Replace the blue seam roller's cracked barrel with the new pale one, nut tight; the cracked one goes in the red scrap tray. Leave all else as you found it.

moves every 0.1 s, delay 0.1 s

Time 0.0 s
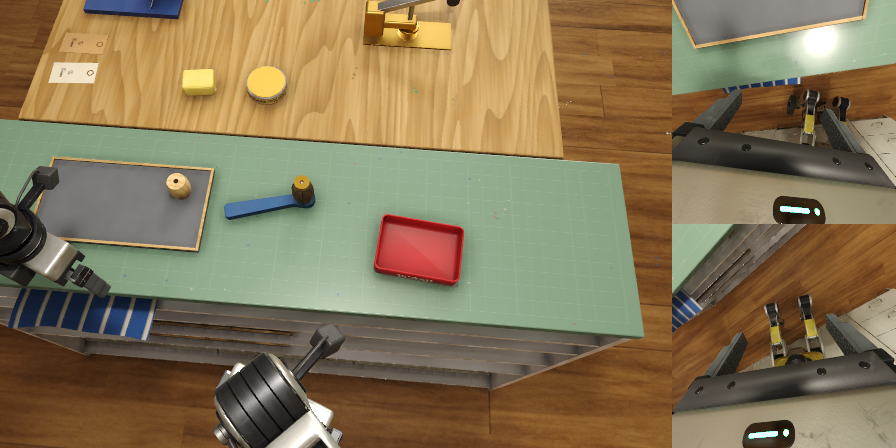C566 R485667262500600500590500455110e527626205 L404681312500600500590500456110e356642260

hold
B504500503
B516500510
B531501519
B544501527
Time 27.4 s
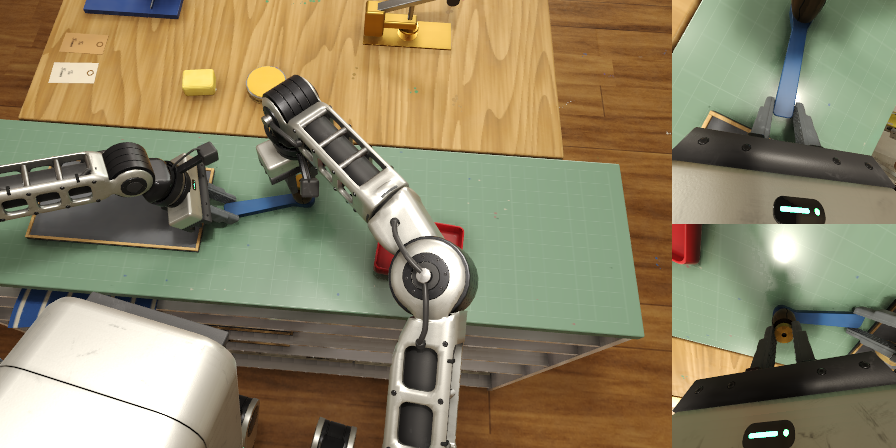C566 R486694354500600500417500444023e527636295 L456708349551585510520500402027e366641312

R499500500500445500500
R499500500500445500500
R499500500500445500500
R499500500500445501500
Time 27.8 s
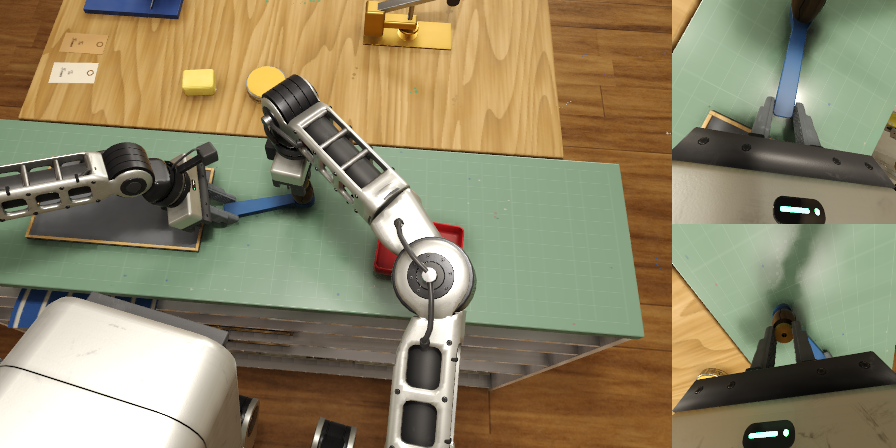C566 R487694355501600500496500400023e528639296 L456708349551585510519500402027e366641312

R499500500500445501500
R499500500500445500500
R499500500500445500500
R499500500500445500500
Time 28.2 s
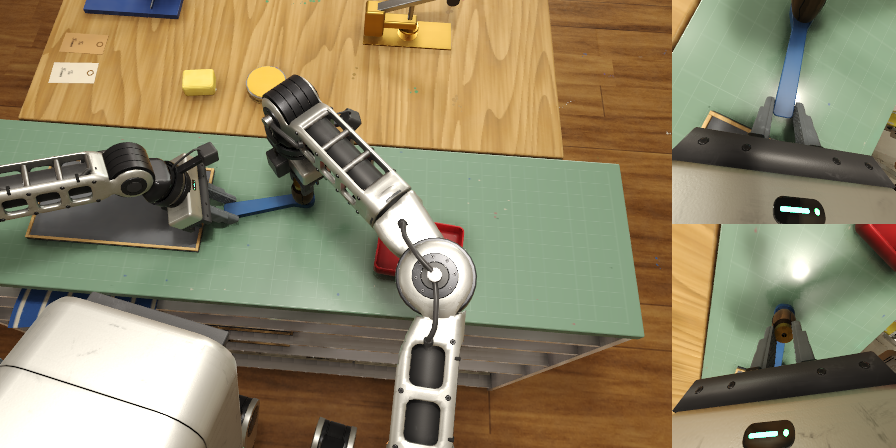C566 R487694355500600500563500423023e529641296 L456708349551585510519500402027e366641312

R499500499500445501500
R499500499500445500500e501501500
R499500500500445500500
R499500500500449500500
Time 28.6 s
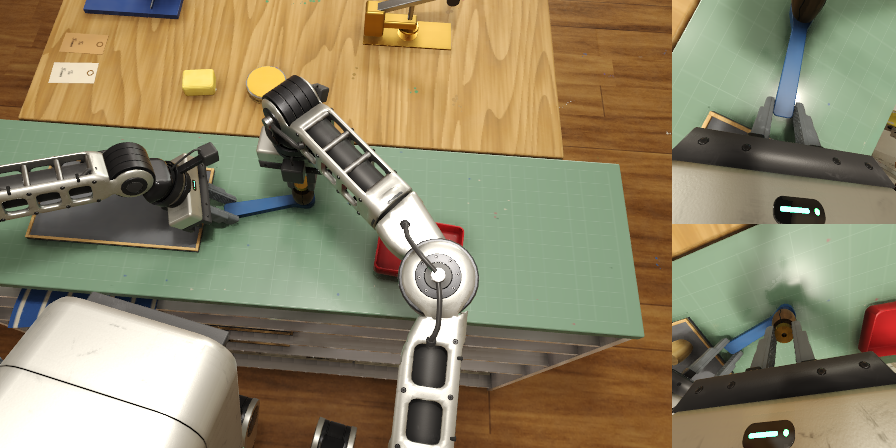C566 R487694355500600500600500495023e529642296 L456708349551585510519500402027e366641312

R500500500500468500500
hold
R500500500500498500500
hold
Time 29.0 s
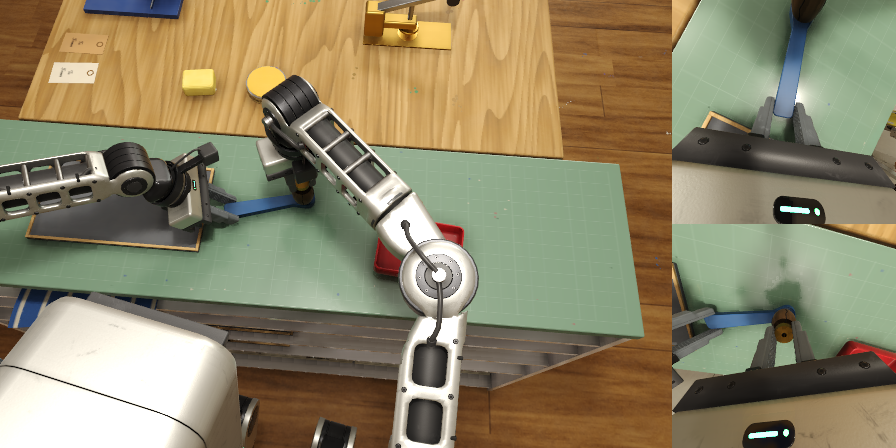C566 R486694355500600500594500534023e529643297 L456708349551585510519500402027e366641312

hold
R500500500500504500510
R500500500500511500500
R500500500500528500500
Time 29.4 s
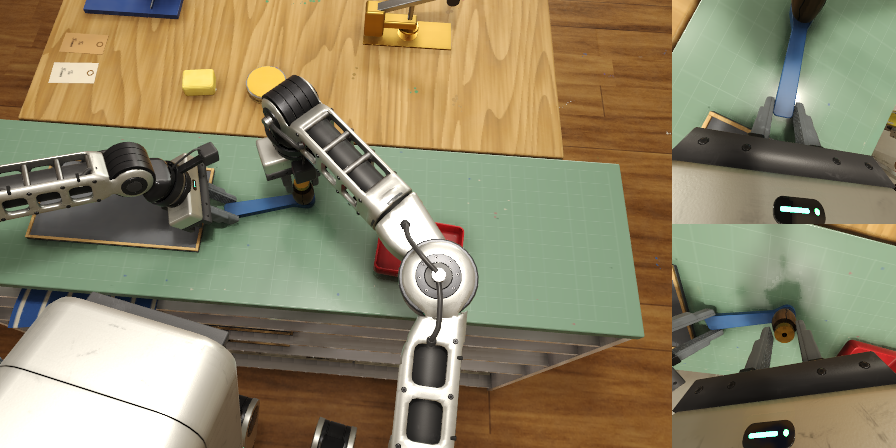C566 R486694355500600500596500527033e529643297 L456708349551585510519500402027e366641312

R500500500500545500500
R500500500500553500500
R500499500500555500500e499493498
R500500500500555500500
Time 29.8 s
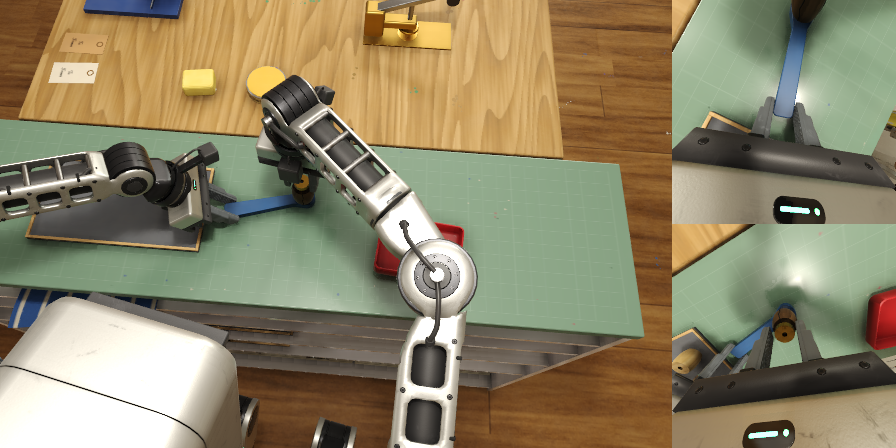C566 R486694354500600500593500463033e529642297 L456708349551585510519500402027e366641312

R500500500500555500500
R500500500500555500500
R500500500500555500500
R500500500500555500500
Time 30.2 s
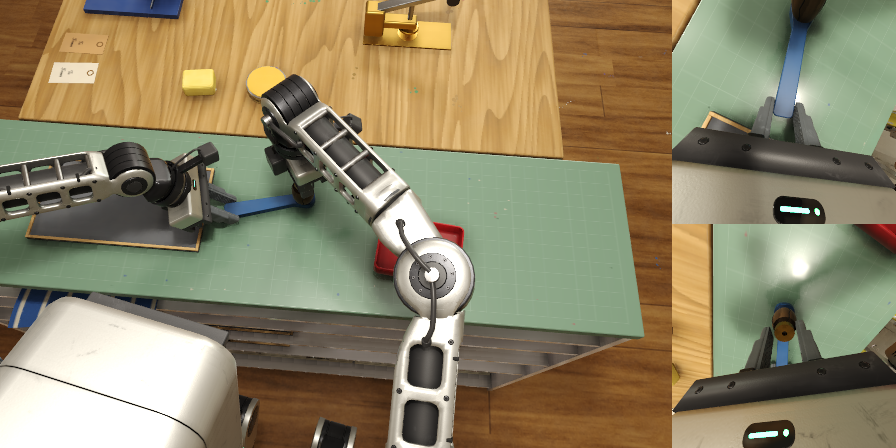C566 R486694354500600500525500403033e528640296 L456708349551585510519500402027e366641312

R500500500501555500500
R500500500501555500500
R501500500500555500500
R500500500500555500500e498494498
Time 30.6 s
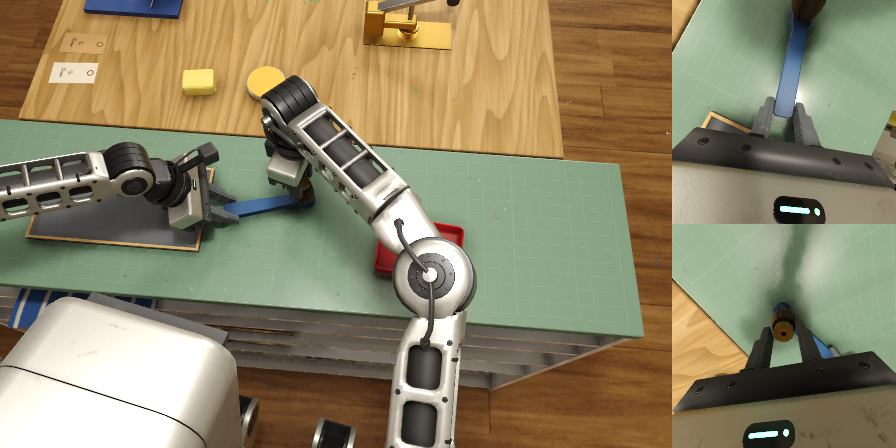C566 R486694355500600500445500417033e528638296 L456708349551585510519500402027e366641312

R499500500500555500500
R500500500500555500500
R500500500500555500500
R500500500500554500500
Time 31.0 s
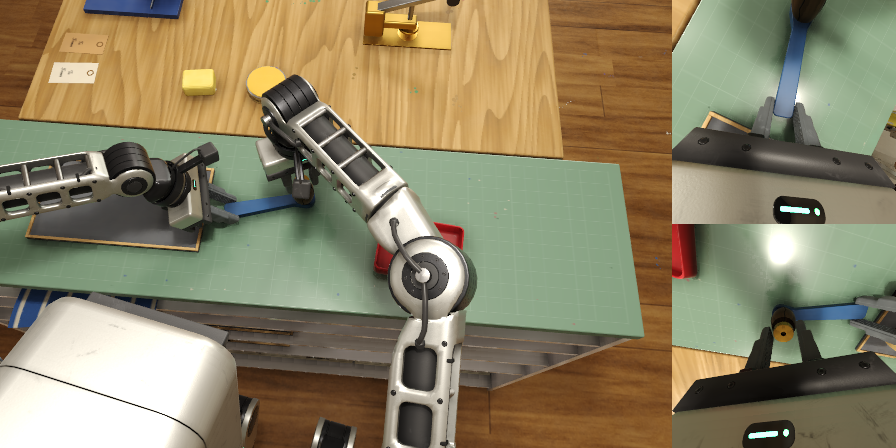C566 R486694355500600500403500475033e527636295 L456708349551585510519500402027e366641312

R500500500500554500500
R500499500500555500500e497491497
R500500500500555500500
R500500500500555500500
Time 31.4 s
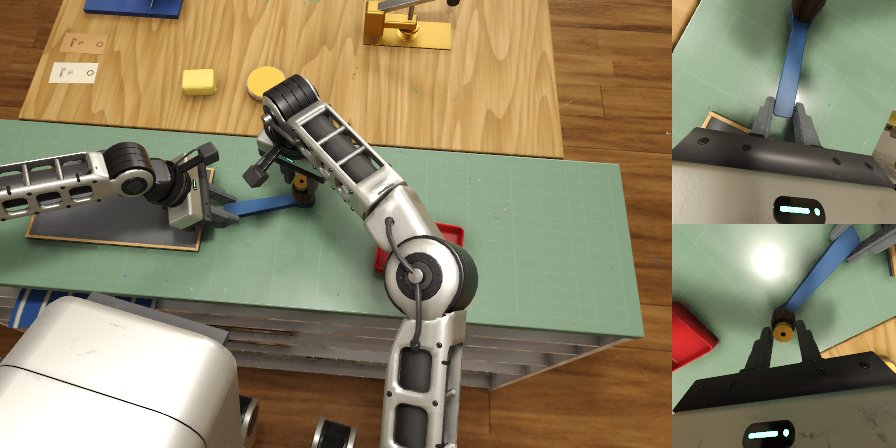C566 R486694355500600500423500563033e526633294 L456708349551585510519500402027e366641312

R500500500500555500500
R500500500500555500500
R500500500500555500500
R500500500500555500500
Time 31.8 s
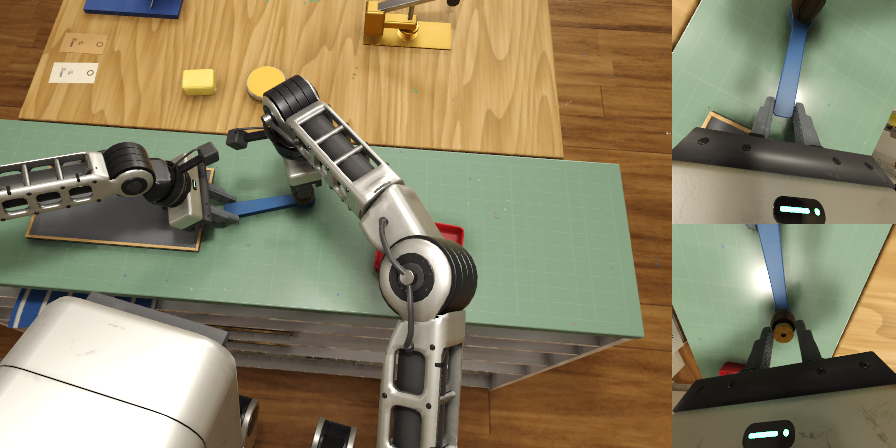C566 R486694355500600500495500600033e524630294 L456708349551585510519500402027e366641312

R500500500500551500500
R500500500500531500500
R500499500500511500500
hold
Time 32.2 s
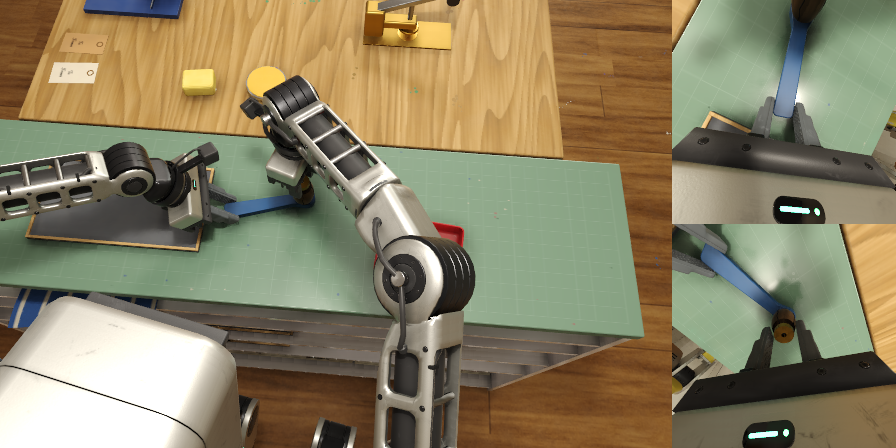C566 R486694355500600500543500590033e523629293 L456708349551585510519500402027e366641312

R500500500500500500467
hold
hold
hold
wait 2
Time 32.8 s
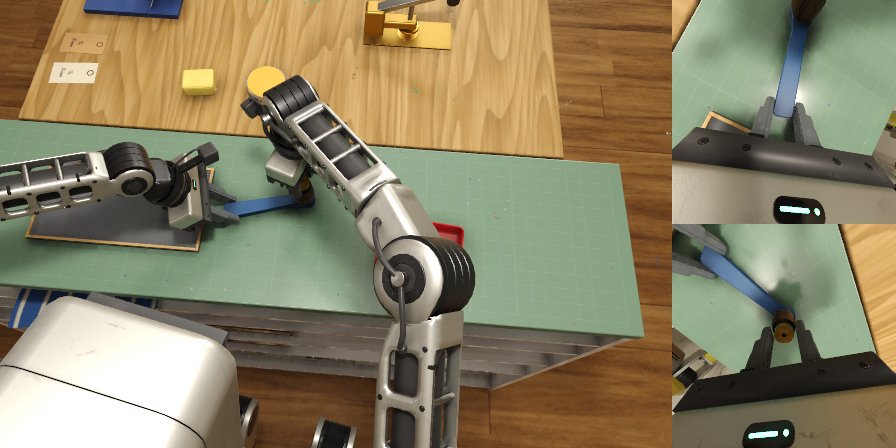C566 R486694355500600500543500590023e523629293 L456708349551585510519500402027e366641312

R500500500500496500500
R500500500500476500500
R500500500500456500500
R500500500500447500500
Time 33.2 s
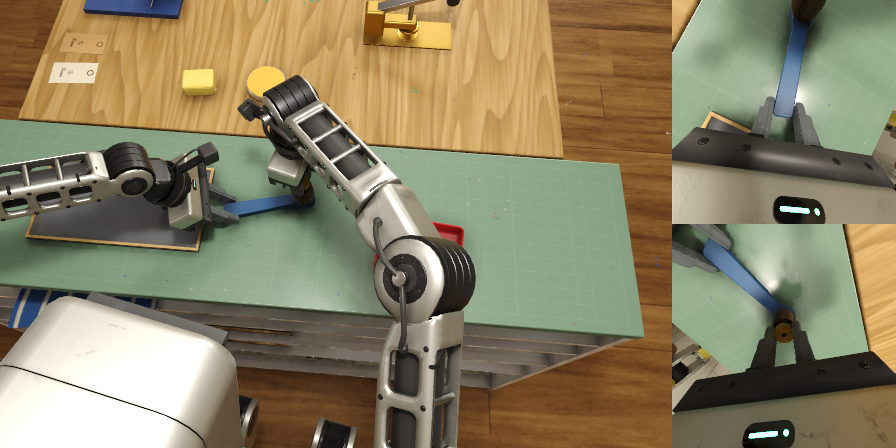C566 R486694355500600500529500596023e524630293 L456708349551585510519500402027e366641312

R500500500500446500500
R500500500500445500500e501503501
R500500500500445500500
R500500500500445500500
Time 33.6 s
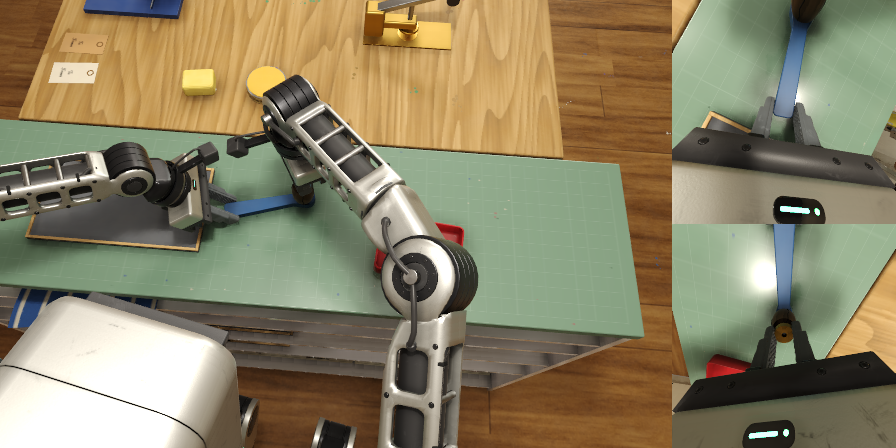C566 R486694354500600500441500581023e525632294 L456708349551585510520500402027e366641312

R500500500500445500500
R500500500500445500500
R500500500500445500500
R500500500501445500500
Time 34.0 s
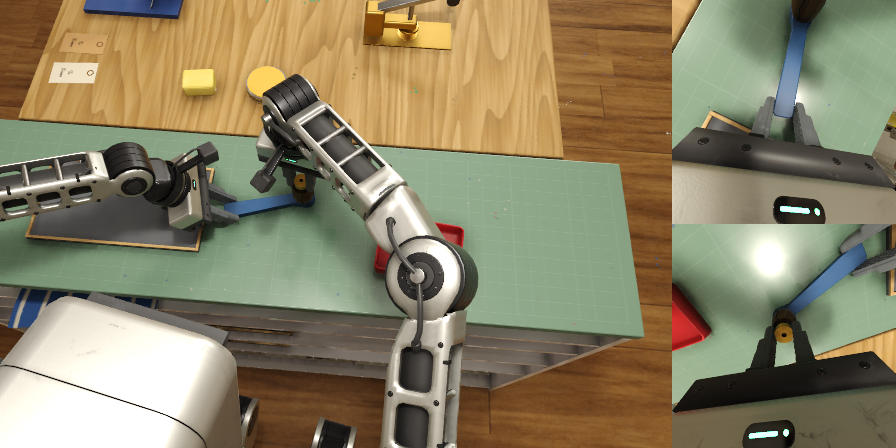C566 R486694354500600499402500521023e527634295 L456708349551585510520500402027e366641312

R500500500501445500500
R499500500500445500500
R499500501500445500500
R499500501500445500500
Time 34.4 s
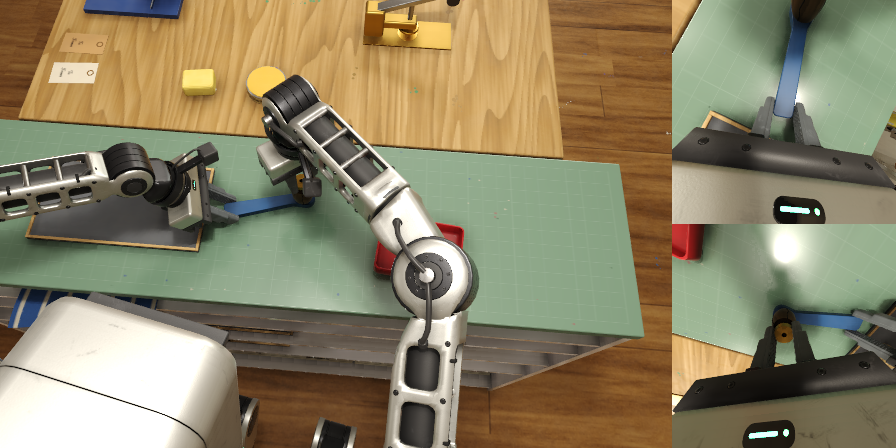C566 R487694354500600500426500433023e528638296 L456708349551585510520500402027e366641312

R499500500500445500500
R499500500500445501500
R499500500500445501500
R499500500500445500500e501501499
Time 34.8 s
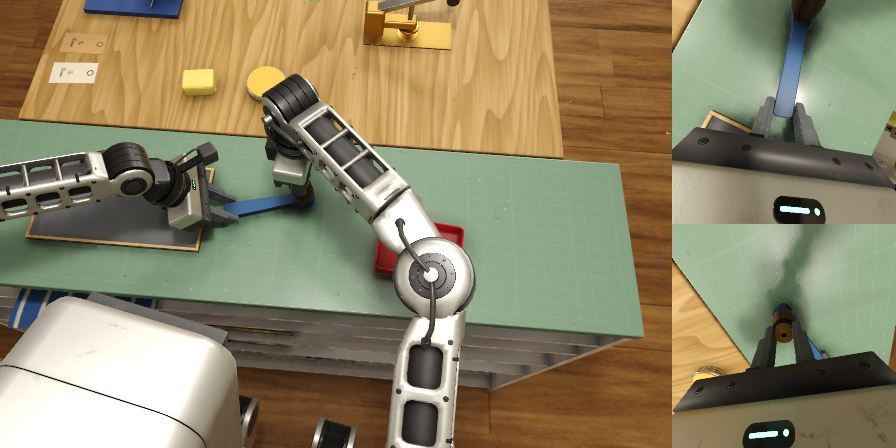C566 R487694355500600500500500400023e529640296 L456708349551585510520500402027e366641312

R499500499500445500500
R499500499500445500500
R499500500500445501500
R499500500500445500500
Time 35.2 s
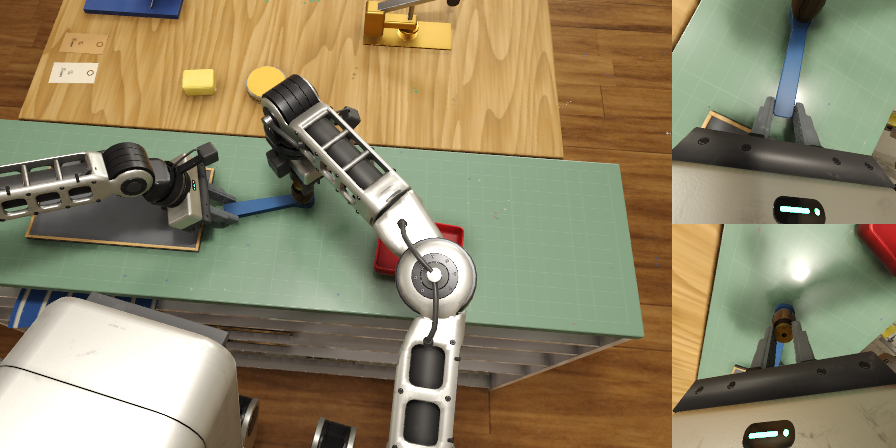C566 R487694354500600500566500425023e529640296 L456708349551585510519500402027e366641312

R499500500500445500500
R499500500500445500500
R499500499500449500500
R499500499500468500500
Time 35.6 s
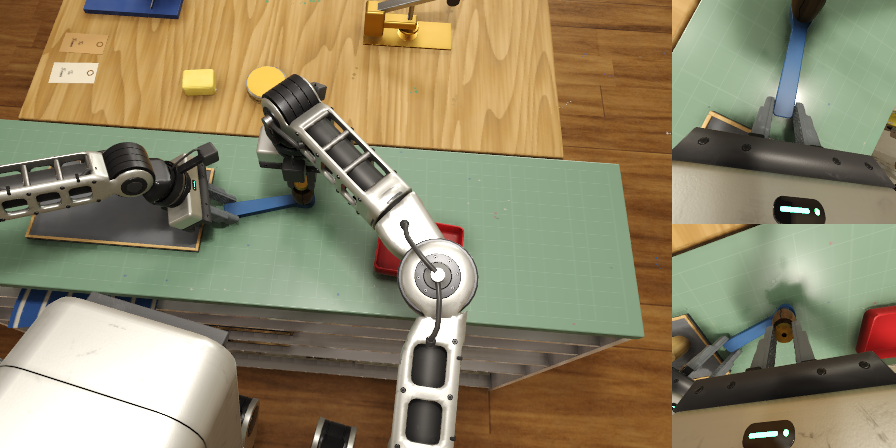C566 R486694355500600500600500509023e530643297 L456708349551585510519500402027e366641312

R500500500499488500500
hold
hold
hold
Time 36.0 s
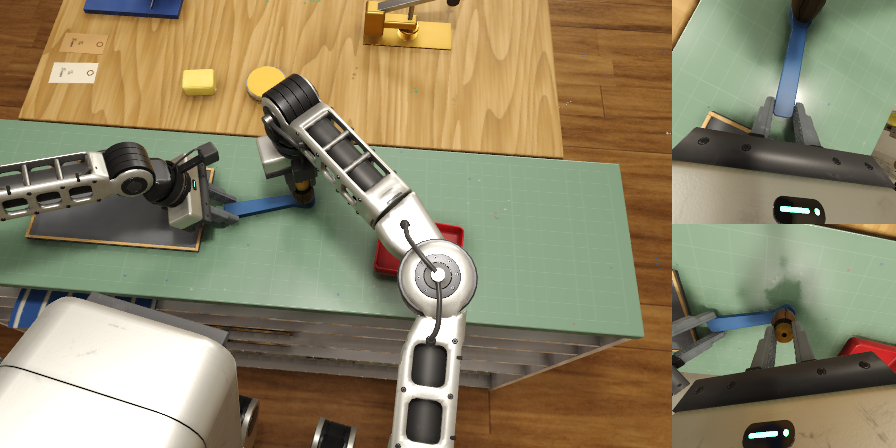C566 R486694355500600500596500528023e529643297 L456708349551585510519500402027e366641312

hold
R500500499
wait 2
R499500499500504500510
R499500499500511500500
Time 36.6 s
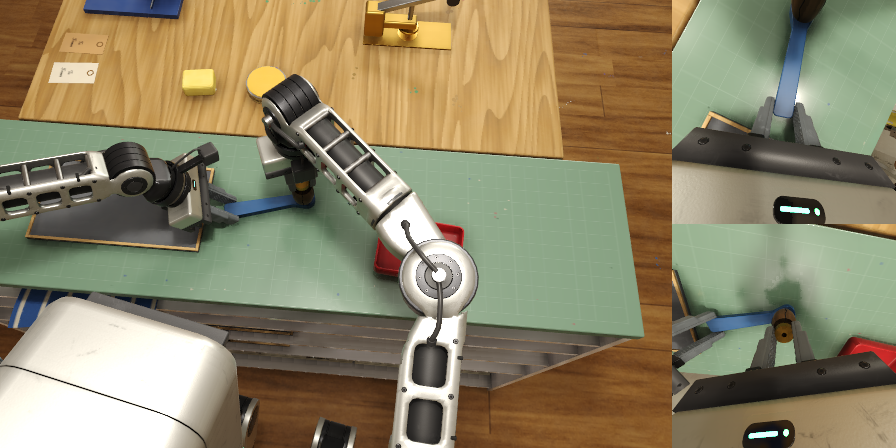C566 R486694354500600500596500527023e529643297 L456708349551585510519500402027e366641312

R500500499500528500500
R501500500500545500500
R501500501500553500500e498494499
R500500501500555500500
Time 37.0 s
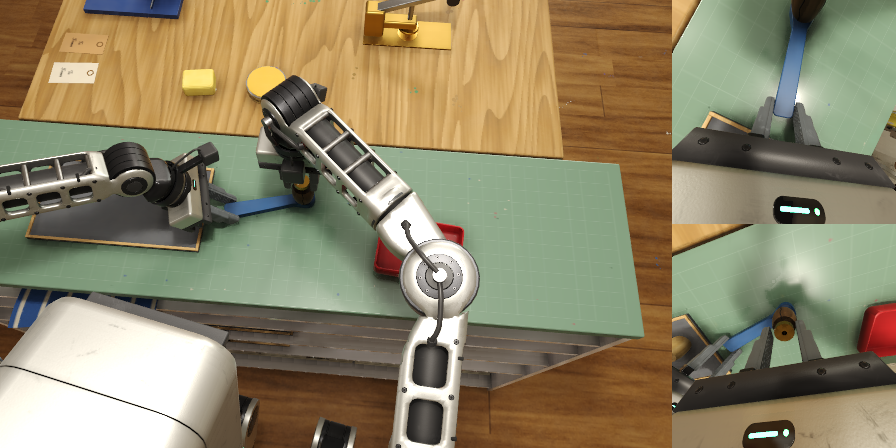C566 R486694354500600500597500477033e530642297 L456708349551585510519500402027e366641312

R500500500500555500500
R500500499500555501500
R500500500500555500500
R500500500500555500500
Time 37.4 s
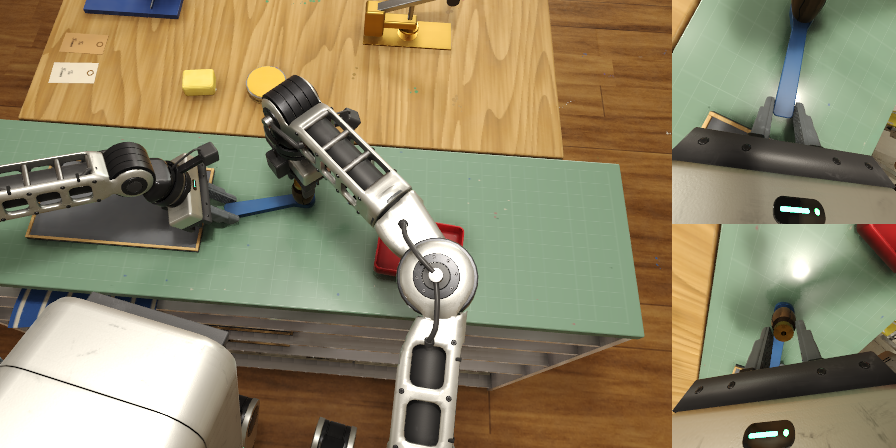C566 R486694354500600500548500412033e529640296 L456708349551585510519500402027e366641312

R499500500500555500500
R500500500500555500500
R500500500500555500500e498493498
R500500500500555500500
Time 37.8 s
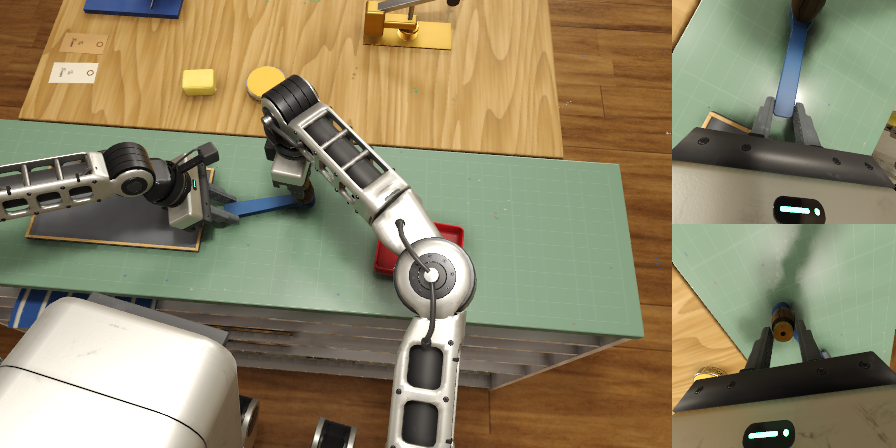C566 R486694354500600500467500406033e528639296 L456708349551585510519500402027e366641312

R500500500500555500500
R500500500500555500500
R500500500500554500500
R500500500500554500500
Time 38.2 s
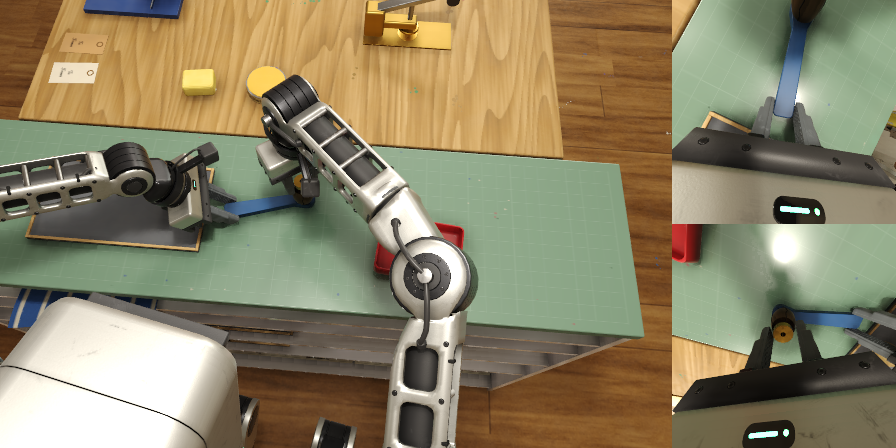C566 R486694354500600500408500461033e528636295 L456708349551585510519500402027e366641312

R500500500500555500500
R500500500500555500500
R500500500500555500500
R500500500500555500500e495491498
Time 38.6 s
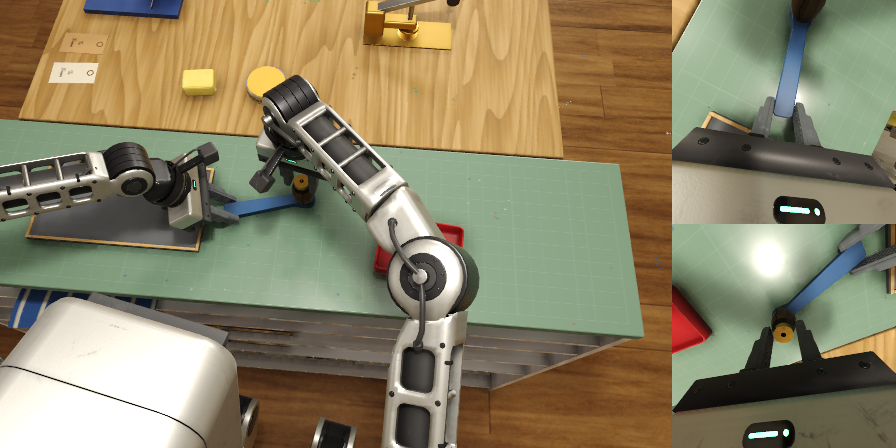C566 R486694354500600500414500552033e527634295 L456708349551585510519500402027e366641312

R500500500500555500500
R500499500500555500500
R500500499500555500500
R500500500500555500500
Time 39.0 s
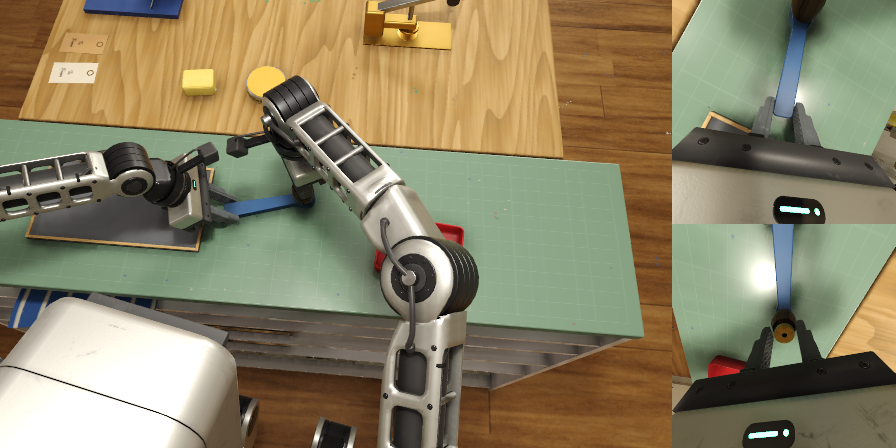C566 R486694354500600500481500598033e525630294 L456708349551585510519500402027e366641312

R500500500499555500500
R500499500500551500500
R500499500500531500500
R500500500500511500500
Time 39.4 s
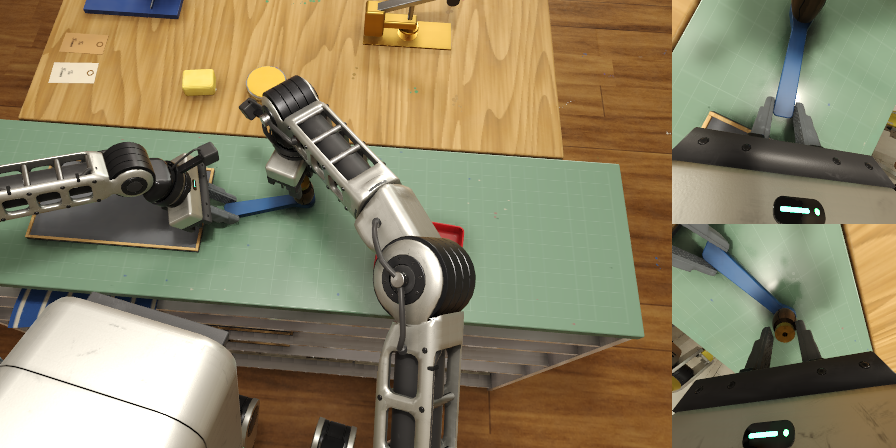C566 R486694354500600500547500588033e523628293 L456708349551585510519500402027e366641312

hold
R500500500500499500467
hold
hold
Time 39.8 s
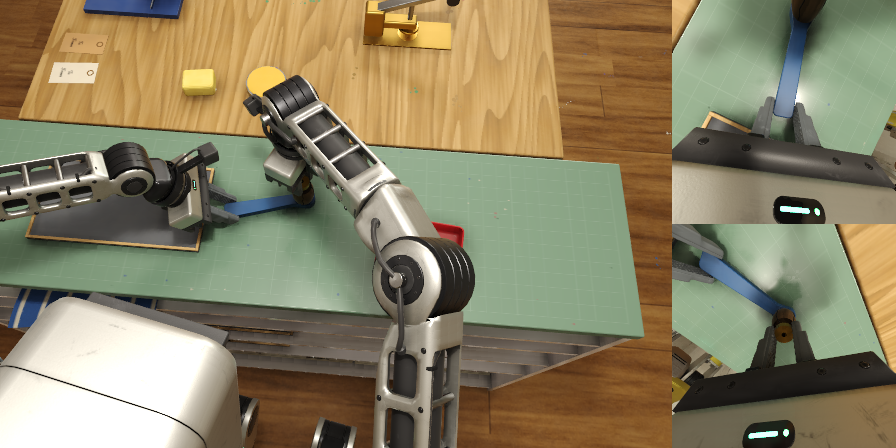C566 R486694354500600500548500587023e523628293 L456708349551585510519500402027e366641312

hold
R500500500500496500500
R500500500500477500500
R500500499500457500500
R500500500500448500500
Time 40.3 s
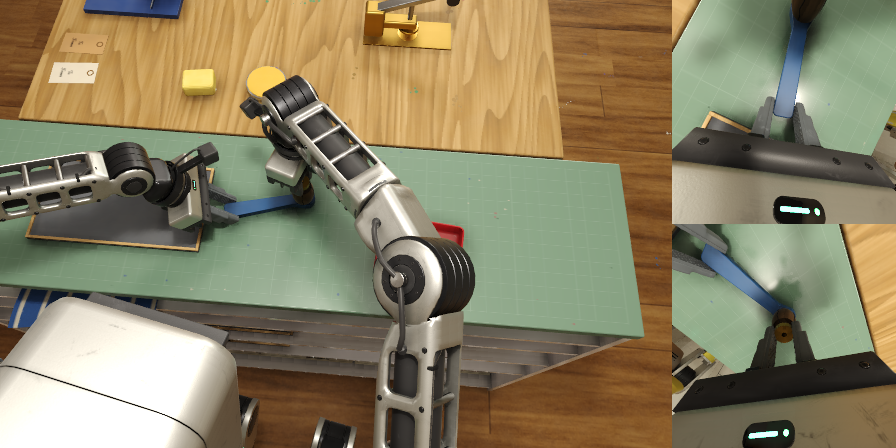C566 R486694354500600500535500594023e524629293 L456708349551585510519500402027e366641312

R500500500500446500500
R500500500500446500500
R500500500500446500500
R500500500500446500500
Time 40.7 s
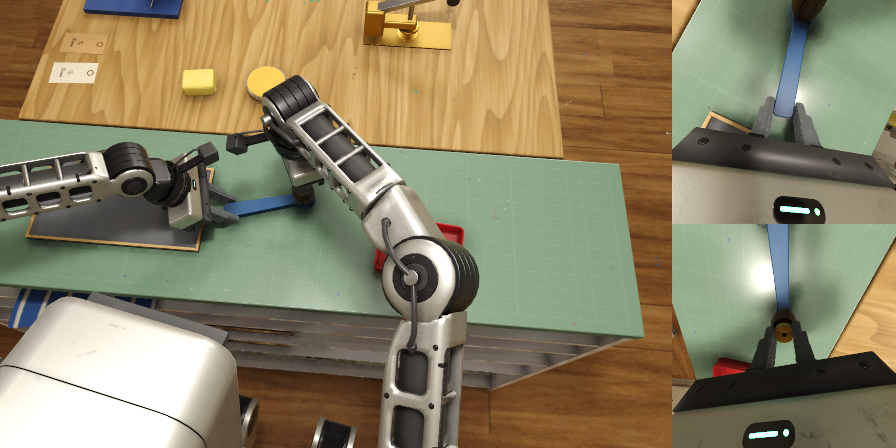C566 R486694354500600500447500585023e526633294 L456708349551585510519500402027e366641312

R500500500500446500500e501503501
R500500500500446500500
R500500500500446500500
R500500500500446500500
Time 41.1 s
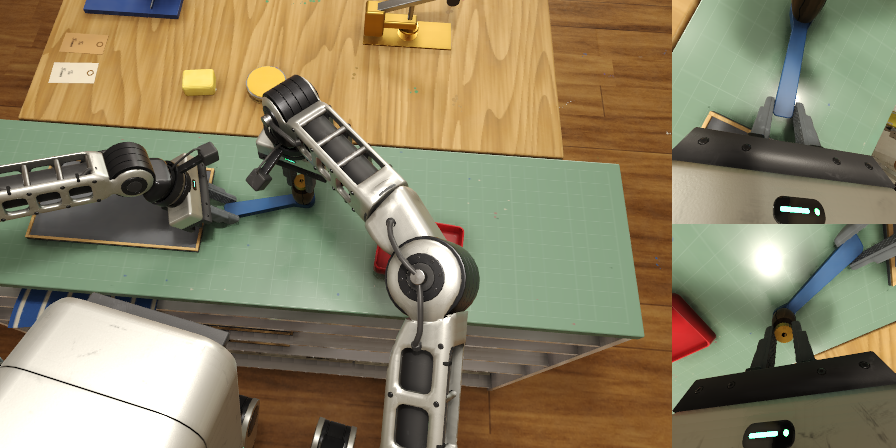C566 R486694354500600500404500529023e527634295 L456708349551585510519500402027e366641312

R499500500500446500500
R499500500500446500500
R499500500500446500500
R499500500500445500500
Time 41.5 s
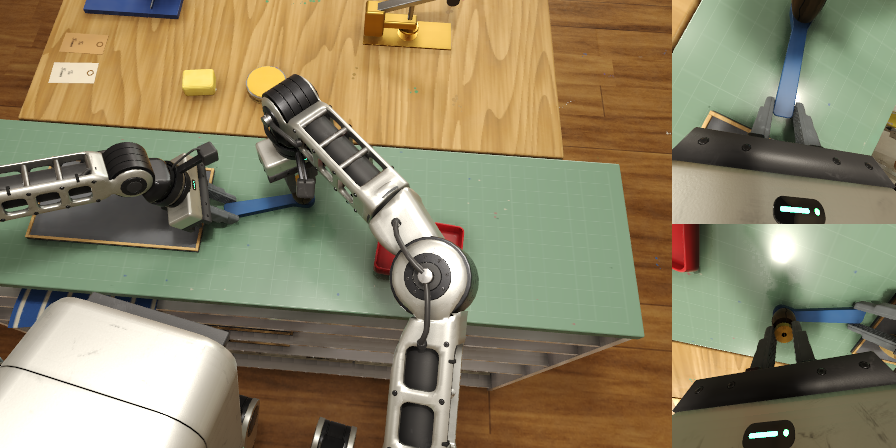C566 R487694354500600500419500442023e528637295 L456708349551585510519500402027e366641311

R499500500500445500500
R499500499500446500500
R499501499500446500500
R499501500500446500500
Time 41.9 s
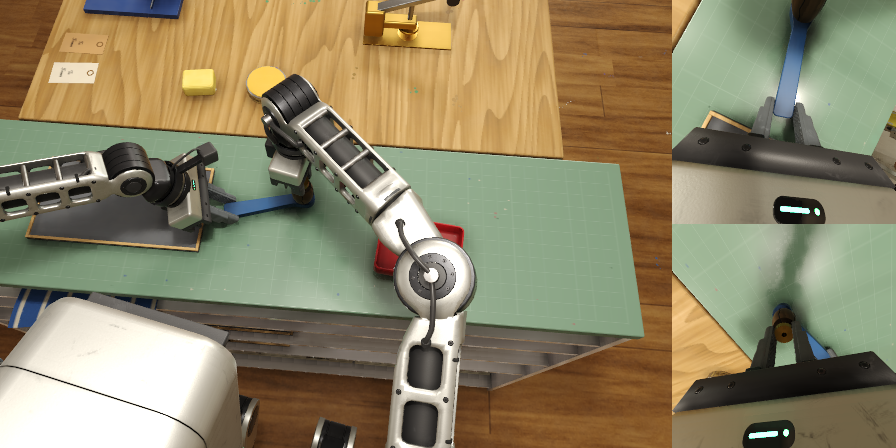C566 R487693354500600500478500402023e529639296 L456708349551585510519500402027e366641311

R499500500500445500500e500502501
R499500500500445500500
R499500499500448500500
R499498499500461500500
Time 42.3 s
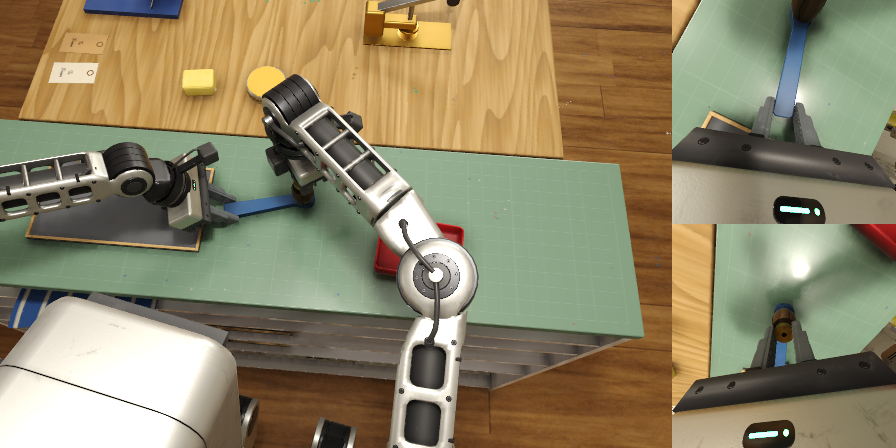C566 R487693354500600500557500418023e529640296 L456708349551585510519500402027e366641312

R499496500499474500500
R499494500499480500500
R499495500500483500500
R499497500500489501500
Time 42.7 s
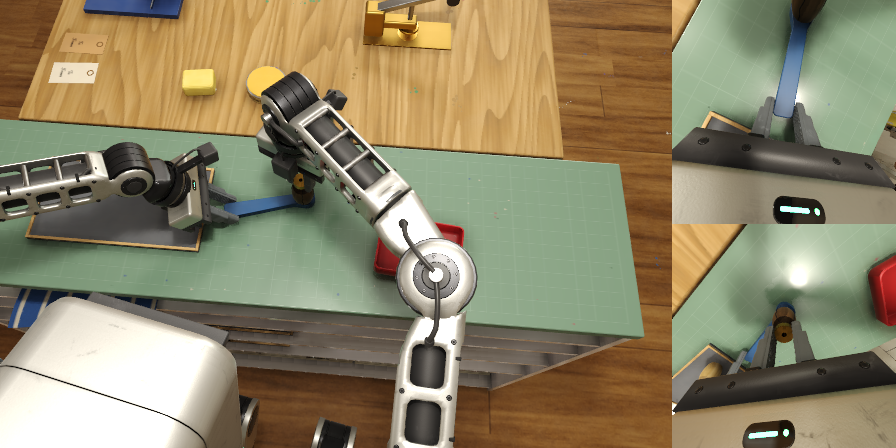C566 R486692354500600500588499453023e529641296 L456708349551585510519500402027e366641312

R500499500
R501500500500500500500
hold
R501498500 L500500500500500500527
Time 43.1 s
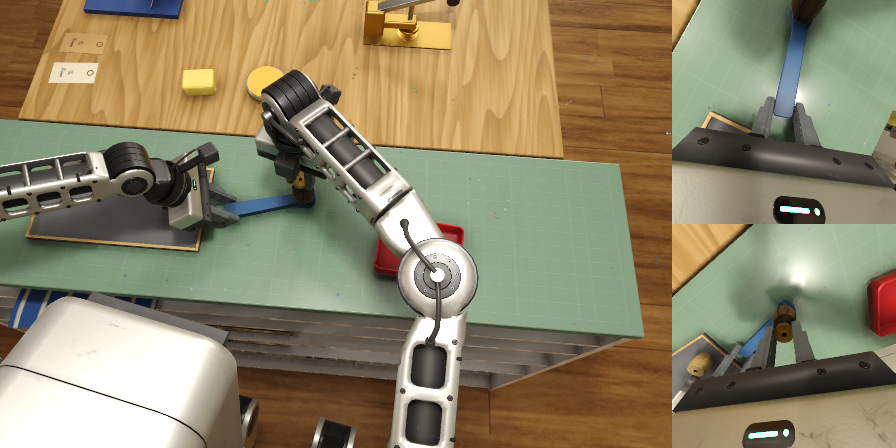C566 R486691354500600500592500462023e529641296 L456708349551585510519500402027e366641312

R503490500
R507484499
R522485496500502500500
R537491494500503500500
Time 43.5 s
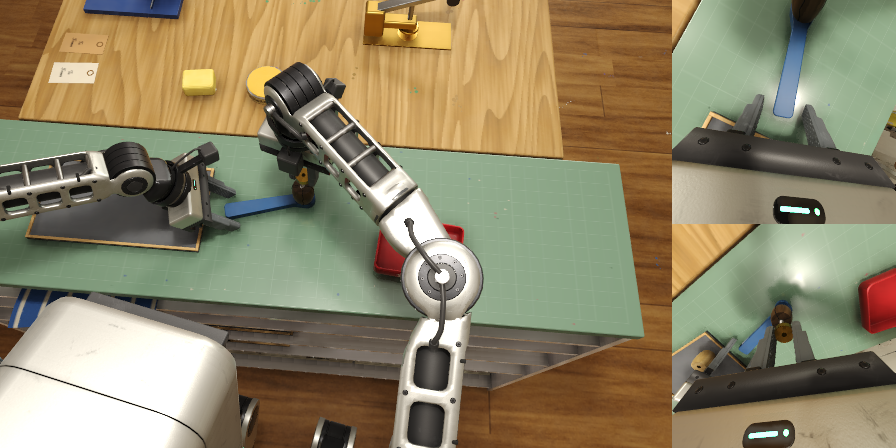C566 R491686353500600500592500460023e533638295 L456708349551585510519500402054e366641312

R548495493500503500500
R552497493500503500500e539495485 L500498500
R553497492500504500500 L500490500
R553497492499504500500 L502480500
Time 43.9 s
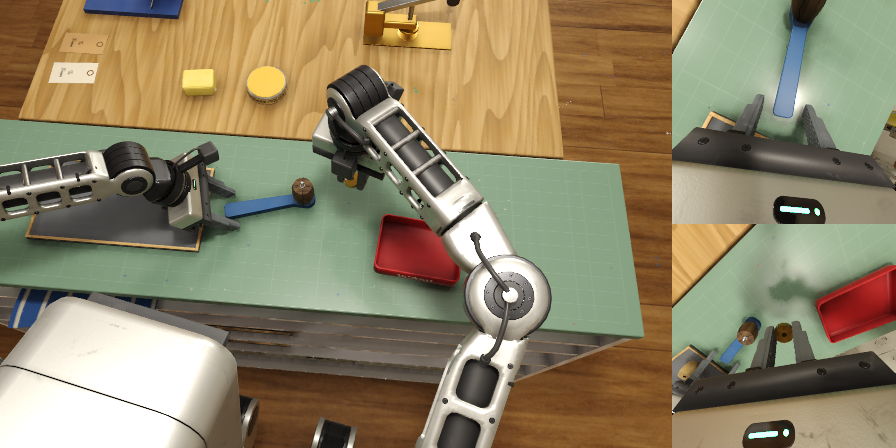C566 R513684350500600501590501456023e550636288 L456706349551585510519500402054e366641311

R554498492499503500500 L513474502500503502500
R553499492500503500500 L525472505500506505500e527481513
R554501492500504499500 L535473508500508507500e541478518
R554501492500504499500 L542476509500510508500e550482520
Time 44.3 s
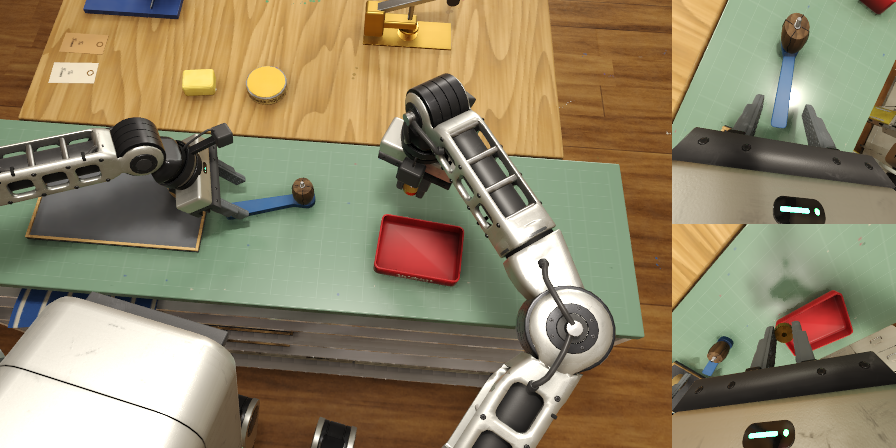C566 R537684346500600500587500451023e563637279 L466694351546588506512501401054e376633316

R553503493500503500500 L546482509499511508500e557488520
R553504493500503500500 L546489508499511508500e558494516
R554506492499504500500 L537495506499509506500e546499510
R553505492500504500500 L524499504500506503500
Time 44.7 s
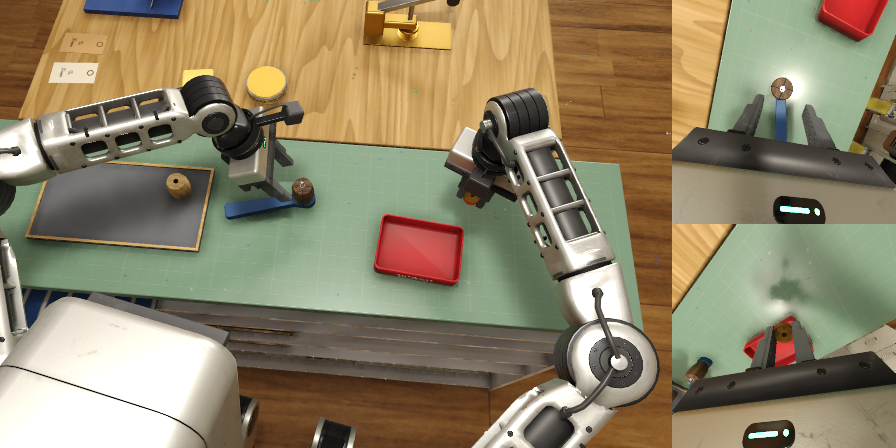C566 R557685343500600500585501447023e570639273 L483689354537593499497500400054e396630322

R552505493500504499500 L511500503
R550505493500503499500 L503500501
R540504494500502500500 L500500500500500500500
R527503496500502500500 L499500500
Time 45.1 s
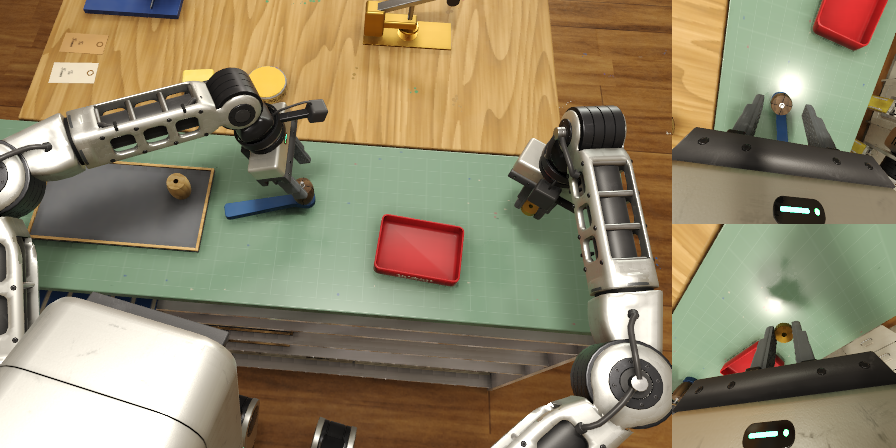C566 R581688339499600500582501443023e576642268 L487688354535594498493500400054e404631323

R513501498
hold
R500499500
hold
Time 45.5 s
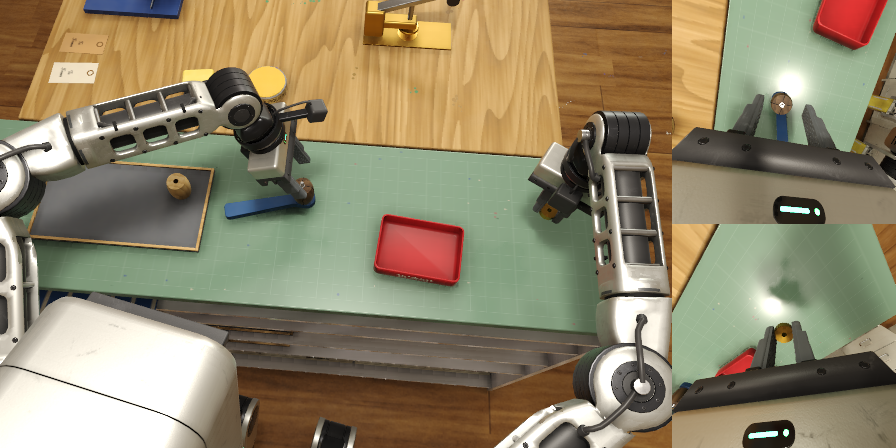C566 R585688338500600500581500442023e576643267 L487688354535594498493500400054e404631323

hold
hold
R499500501
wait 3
L501509500
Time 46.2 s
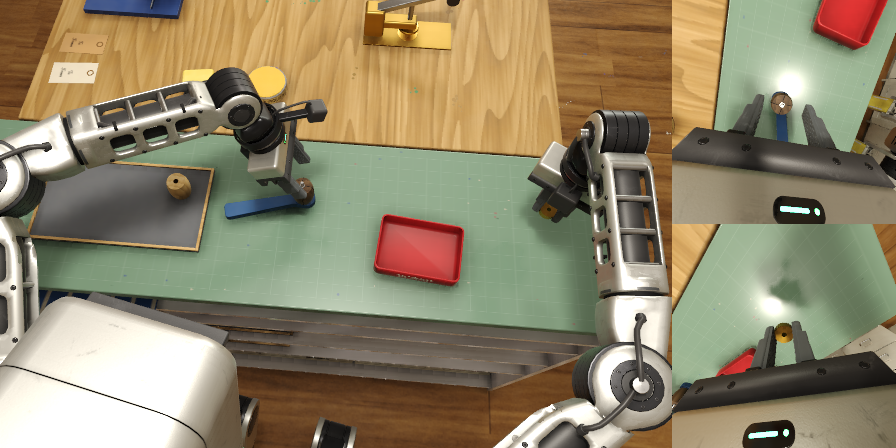C566 R585688339500600500581500442023e576643268 L487688354535594498493500400054e404631323

L502519501
L501527501
L500529500e501509503
L500523500e501507502
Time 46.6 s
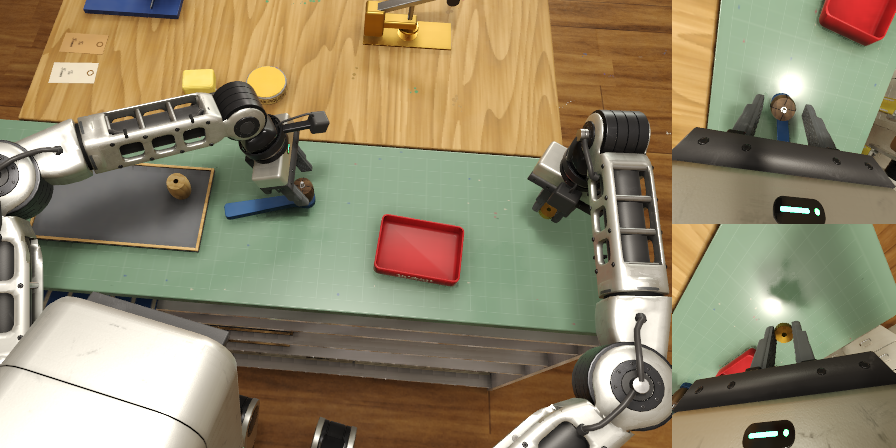C566 R585688339500600500581500442023e576643268 L488699355535594497493500400054e405635325

L500513500
L500507500
hold
hold
